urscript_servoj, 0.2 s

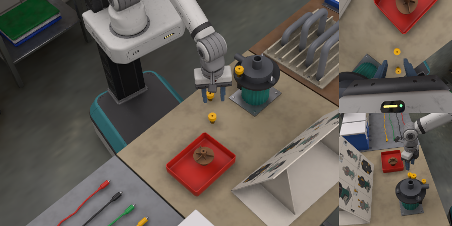R joints 0 32 86 0 61 30, 649 0 121, 0 0 -100, -50 -87 0, 45. Torso joints 462. Camera 1514 -575 1368, -56 27 -78, 53 84 -9
servoj([0.0002, 0.5660, 1.5060, 0.0012, 1.0692, 0.5206])
rq_move(152)
set_torso([0.462])

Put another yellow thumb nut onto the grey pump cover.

servoj([0.0136, 0.6001, 1.5328, 0.0011, 1.0087, 0.1234])
